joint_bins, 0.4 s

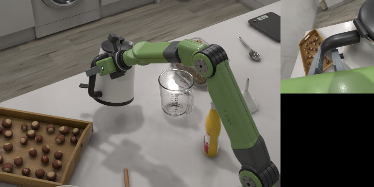R joints -3 32 86 -107 -23 -53, 627 105 236, 75 35 -56, 23 -93 -27, 22. Camera -441 752 1141, 61 -49 -63, -63 -78 -1

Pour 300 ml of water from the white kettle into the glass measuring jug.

146 91 179 204 106 99 0
